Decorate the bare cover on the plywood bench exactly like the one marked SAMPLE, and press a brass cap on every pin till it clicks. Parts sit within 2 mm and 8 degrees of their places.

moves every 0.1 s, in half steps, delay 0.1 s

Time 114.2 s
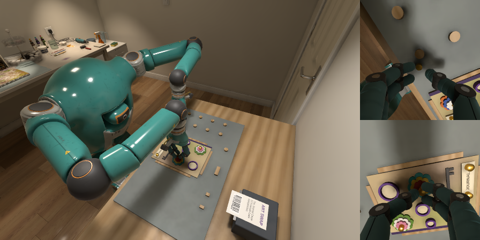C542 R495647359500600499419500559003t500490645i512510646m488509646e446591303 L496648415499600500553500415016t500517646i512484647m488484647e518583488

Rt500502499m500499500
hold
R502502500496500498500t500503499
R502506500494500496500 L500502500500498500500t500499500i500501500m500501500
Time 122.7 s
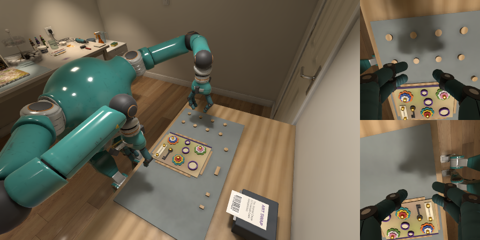C542 R462628342499600499419500559040t500471646i512528647m488528646e416580284 L521628413498600499581501441041t500530646i512472647m488472646e516576488

hold
hold
hold
hold
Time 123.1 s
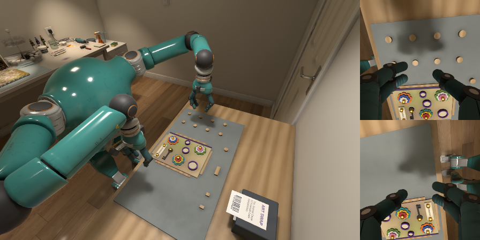C542 R462628342499600499419500559040t500471646i512528647m488528646e416580284 L522628414499600500581501442041t500530646i512472647m488472646e516576489

hold
hold
hold
hold
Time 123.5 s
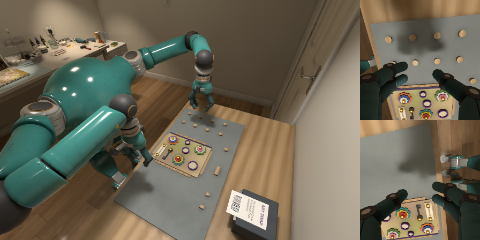C542 R462628342499600499419500559040t500471646i512528647m488528646e416580284 L522628414499600500581501442041t500530646i512472647m488472646e516576488

done
